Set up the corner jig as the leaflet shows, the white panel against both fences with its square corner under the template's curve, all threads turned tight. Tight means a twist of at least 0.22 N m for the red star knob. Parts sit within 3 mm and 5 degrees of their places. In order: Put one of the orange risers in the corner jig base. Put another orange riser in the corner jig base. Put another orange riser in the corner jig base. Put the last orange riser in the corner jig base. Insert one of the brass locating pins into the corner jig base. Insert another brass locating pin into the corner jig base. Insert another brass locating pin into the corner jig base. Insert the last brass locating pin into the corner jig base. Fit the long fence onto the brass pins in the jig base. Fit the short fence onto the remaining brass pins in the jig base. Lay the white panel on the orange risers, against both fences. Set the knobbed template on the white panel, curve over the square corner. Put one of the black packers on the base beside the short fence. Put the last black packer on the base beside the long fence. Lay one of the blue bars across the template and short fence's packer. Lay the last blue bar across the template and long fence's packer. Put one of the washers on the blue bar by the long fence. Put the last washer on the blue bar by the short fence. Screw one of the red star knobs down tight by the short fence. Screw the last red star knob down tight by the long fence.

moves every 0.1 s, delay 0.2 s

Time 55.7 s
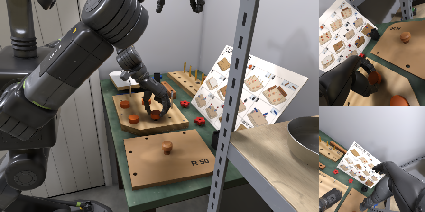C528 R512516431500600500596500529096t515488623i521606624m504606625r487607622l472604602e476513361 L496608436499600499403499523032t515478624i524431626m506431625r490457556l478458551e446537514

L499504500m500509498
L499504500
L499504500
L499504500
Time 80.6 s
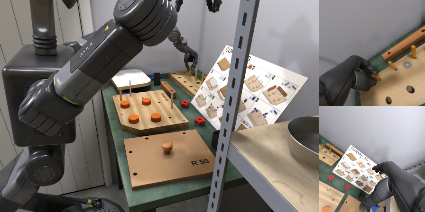C528 R525516436500600500596500529096t515488623i521606624m504606625r487607622l472604602e490513365 L544605560500600500406500466003t515463625i524442625m506447626r490460566l479461559e443554541

Lt501491496i499504498m500503497r500500497l500500498
Lt501491496l501500497
Lt501492497i499506498m500503499r500500497
L499497499t501493498m500501500r500500497l501499497
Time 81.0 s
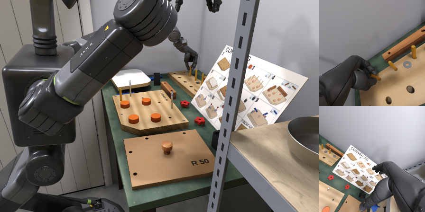C528 R525516436500600500596500529096t515488623i521606624m504606625r487607622l472604602e490513365 L544605560500600500406500466000t515460624i524442625m506449624r490460565l479461559e443554541

L499493499t501496499i499505499m500499501r500500497e502496498
L499487499r500500497l500500498e502492497
L499481498l500500498
L499477498i499505498r500499498
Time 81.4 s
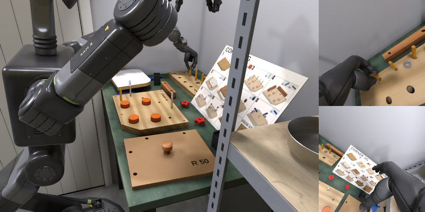C528 R525516436500600500596500529096t515488623i521606624m504606625r487607622l472604602e490513365 L544604560500600500406500466000t515460624i524442625m506450624r490460561l479460555e443553541

L496474494500499500500
L491474488500497500500l500499499
L481482477500494500500r499499499
L472491466501491500500
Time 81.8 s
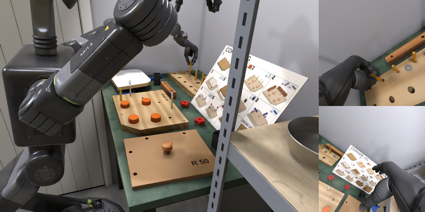C528 R525516436500600500596500529096t515488623i521606624m504606625r487607622l472604602e490513365 L543596559500600500406500465000t515460624i524442625m506450624r491459558l479460553e442549540

L466497460501489500500e472483509
L465497458500489500500t501494498i499506498m500501500r500499499l500499499e475484506
L465498458500489500500t501493498e480486503
L466499458500488500500t501492498i498507498r500499499
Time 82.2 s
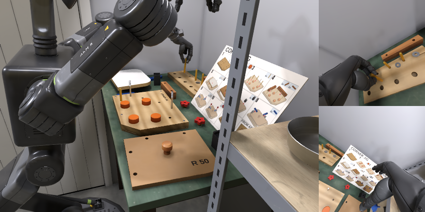C528 R525516436500600500596500529096t515488623i521606624m504606625r487607622l472604602e490513365 L533591547501600501411501454000t515460624i524442625m506450624r490459558l479459552e431542544

L466498458500488500500r500499499l500500499
L465498458500489501500
L465498458500489501500i499508497m500502499e496487496
L465497457500489500500e501484492
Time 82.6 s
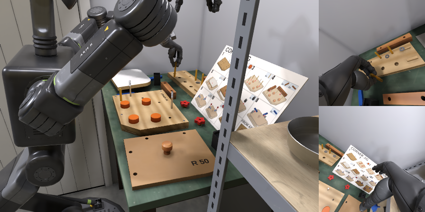C528 R525516436500600500596500529096t515488623i521606624m504606625r487607622l472604602e490513365 L518591530502600501420502440000t515460624i524442626m506450625r490458556l478458551e424537545

L466498458500489500500e505484490
L466498457500488501500e510483487
L466498457500488501500e513482484
L465498457501489501500e516481481
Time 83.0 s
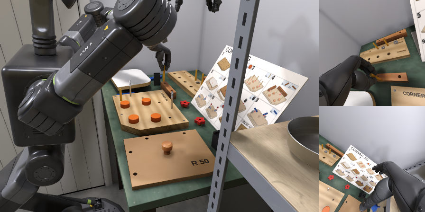C528 R525516436500600500596500529096t515488623i521606624m504606625r487607622l472604602e490513365 L503590512503600502431503427000t515460624i524443625m506450624r490457556l478458551e423531543

L466498458501489501500t502491497m500501500e517479478
L468499460500489501500e519480475
L473506467500491501500e520486477
L480513475500494501500
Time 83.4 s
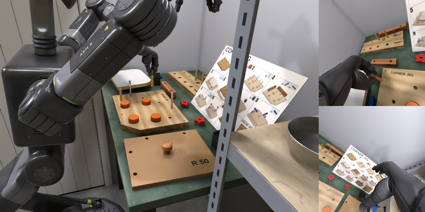C528 R525516436500600500596500529096t515488623i521606624m504606625r487607622l472604602e490513365 L488590495503600503444504417000t515460624i524443625m506450624r490457556l478458551e429523535

L489517486499497501500
L496516495t502493498
L499509499t502494498m500500501
Li498506498
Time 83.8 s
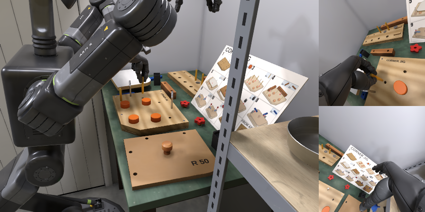C528 R525516435500600500596500529096t515488623i521606624m504606625r487607622l472604602e490513365 L479595485502600504453504412000t515460624i524443625m507450625r490457556l478458551e436519527

Lr500500501l501500501
hold
hold
L499500500
